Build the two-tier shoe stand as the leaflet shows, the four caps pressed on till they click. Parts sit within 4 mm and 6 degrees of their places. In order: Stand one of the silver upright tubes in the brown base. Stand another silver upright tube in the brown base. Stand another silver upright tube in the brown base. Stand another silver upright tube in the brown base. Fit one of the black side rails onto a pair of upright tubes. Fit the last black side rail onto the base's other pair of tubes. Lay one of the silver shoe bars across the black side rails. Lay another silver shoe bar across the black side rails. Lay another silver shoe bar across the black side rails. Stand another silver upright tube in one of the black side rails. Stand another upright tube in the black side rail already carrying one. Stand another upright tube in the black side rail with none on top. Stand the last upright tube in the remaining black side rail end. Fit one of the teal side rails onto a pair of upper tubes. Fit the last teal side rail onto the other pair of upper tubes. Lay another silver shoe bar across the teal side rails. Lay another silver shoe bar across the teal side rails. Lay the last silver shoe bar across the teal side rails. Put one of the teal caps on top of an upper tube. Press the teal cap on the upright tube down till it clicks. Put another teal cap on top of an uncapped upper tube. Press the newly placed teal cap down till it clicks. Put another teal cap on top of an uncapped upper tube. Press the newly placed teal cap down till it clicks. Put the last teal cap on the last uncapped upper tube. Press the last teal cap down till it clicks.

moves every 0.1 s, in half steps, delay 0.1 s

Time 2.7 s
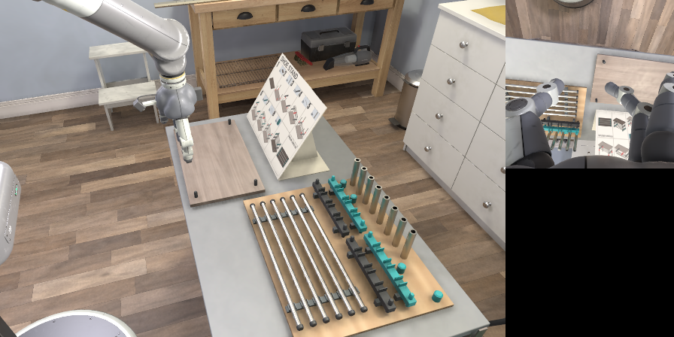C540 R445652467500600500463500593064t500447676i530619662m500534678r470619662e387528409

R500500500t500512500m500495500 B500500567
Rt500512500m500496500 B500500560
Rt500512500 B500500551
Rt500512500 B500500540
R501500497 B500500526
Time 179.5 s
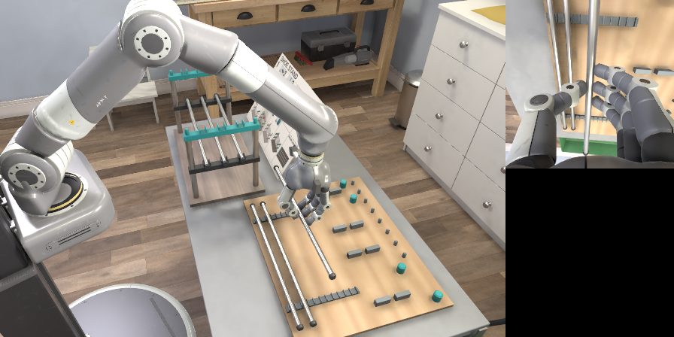C540 R526687437494600498596506527006t500485674i530514678m500514677r470514677e452560421

R503428578
R499432580500500500500e481484523
R495434580
R488436580
R482438581502500499500
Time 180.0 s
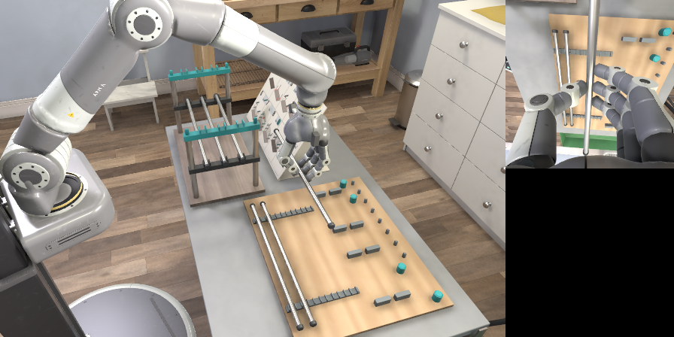C540 R526668459495600499596505527006t500485674i530514678m500514677r470514677e446555429

R475438583501500497500
R467442581
R463446581
R458450582502500499500
R453452580
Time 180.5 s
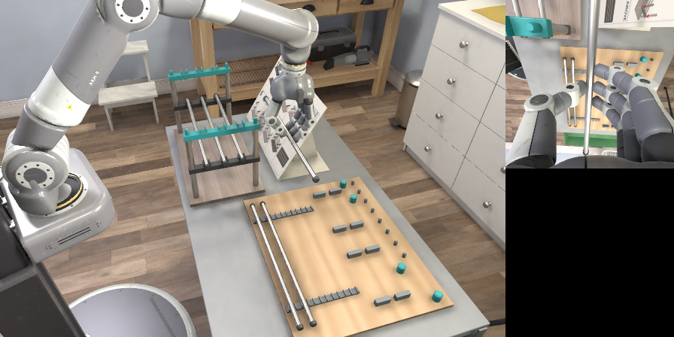C540 R517652481497600499596504527006t500485674i530514678m500514677r470514677e439551436

R447456579
R443460579
R440466579500500500500
R436472579
R434476580502500499500
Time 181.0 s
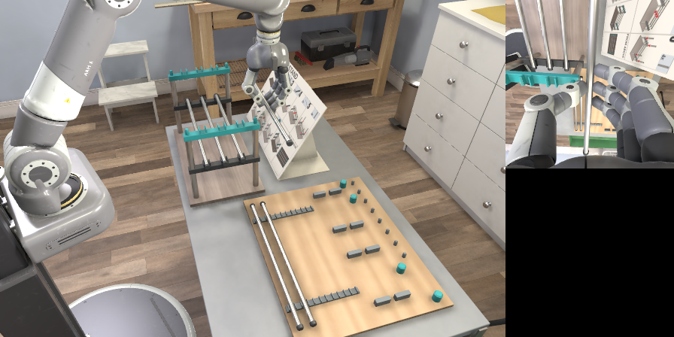C540 R502641503498600499596503527006t500485674i530514678m500514677r470514677e430546443

R433484578
R433490578
R431498579502500499500
R432508577
R435520570
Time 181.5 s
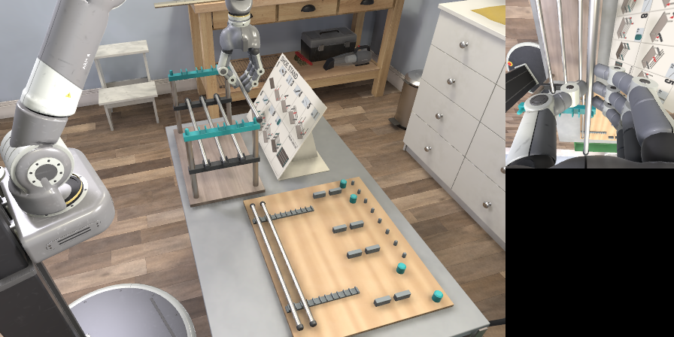C540 R483638525499600500596501527006t500485674i530514678m500514677r470514677e423545450

R446530561
R466532540502500499500
R483526518
R493512504e504504500
R500504500t500521490i500488495r500489496e505502497
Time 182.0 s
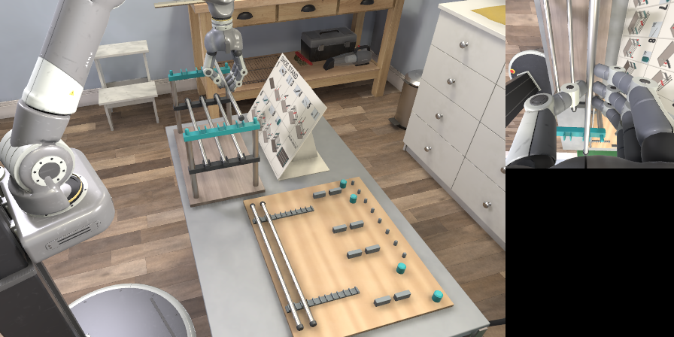C540 R472645536499600501596501527006t500485674i530514678m500514677r470514677e420547457

R502500499500500500500e503500498
hold
hold
R500506500
R501512502
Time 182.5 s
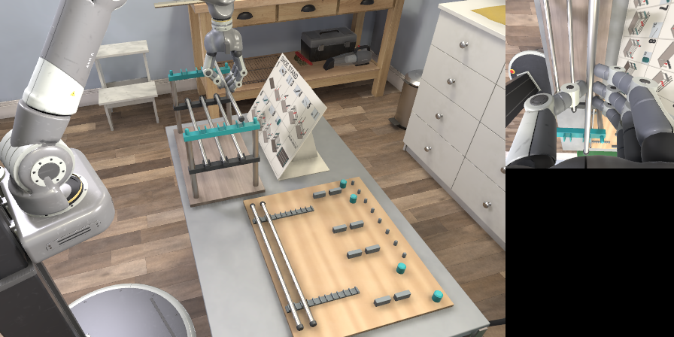C540 R472646536499600501596501527006t500485674i530514678m500514677r470514678e421547456

R498516501
R500518500
R500518500
R500516500
R500512500
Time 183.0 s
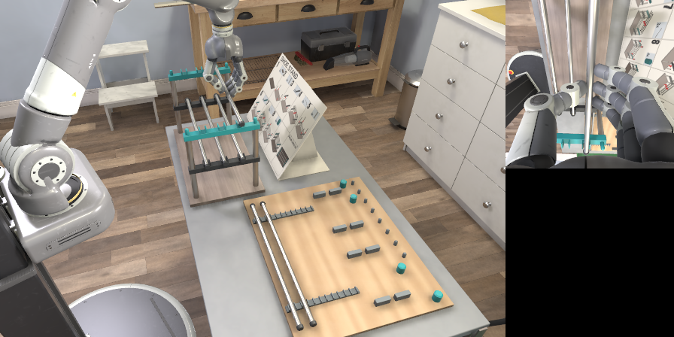C540 R472651536499600501596501527006t500485674i530514678m500514677r470514678e422549457

R500508500
R500504500
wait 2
Rt500516493i500491496m500491497r500491497
R500498500t500505498i500497499m500497499r500497499
Rt500499500i500501500m500501500r500501500
